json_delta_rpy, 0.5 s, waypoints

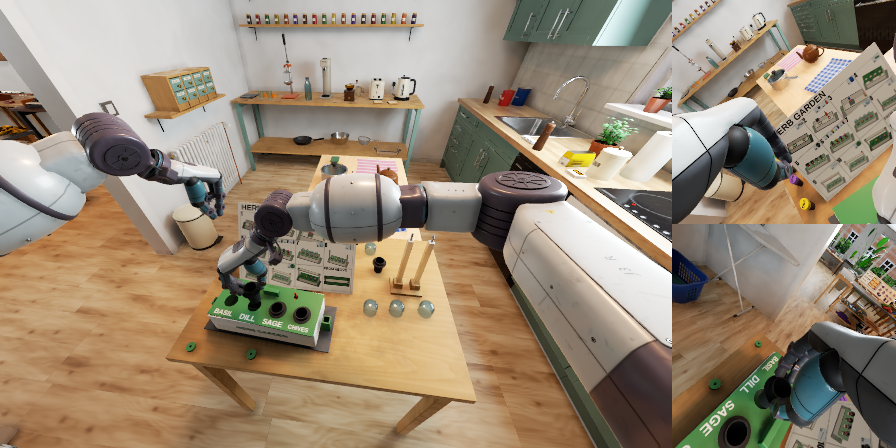R 483 289 192, 0 -1 -100, -21 98 -1, 32, tips 21 30 153, 34 80 155, 9 84 155. L 603 396 344, 0 1 -100, -98 20 0, 0, tips 20 -49 152, 26 -65 155, 9 -54 86. Base. Camera 161 11 714, 75 9 -65, 12 -99 0

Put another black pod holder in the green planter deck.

{"right": {"position": {"x": -4.3, "y": 9.7, "z": -24.4}, "rotation": {"roll": 0.4, "pitch": -0.2, "yaw": 0.0}, "grip": 0.14, "thumb": {"thumb_x": 1.6, "thumb_y": 12.5, "thumb_z": -2.2}, "index": {"index_x": -1.2, "index_y": -6.9, "index_z": -1.8}, "middle": {"middle_x": -0.2, "middle_y": -7.7, "middle_z": -2.8}}, "left": {"position": {"x": 0.0, "y": -0.9, "z": 0.2}, "rotation": {"roll": -0.1, "pitch": -0.1, "yaw": 0.0}, "thumb": {"thumb_x": 1.5, "thumb_y": -2.8, "thumb_z": -0.1}, "index": {"index_x": -0.1, "index_y": 1.8, "index_z": -0.7}, "middle": {"middle_x": 0.0, "middle_y": 0.0, "middle_z": 0.5}}}
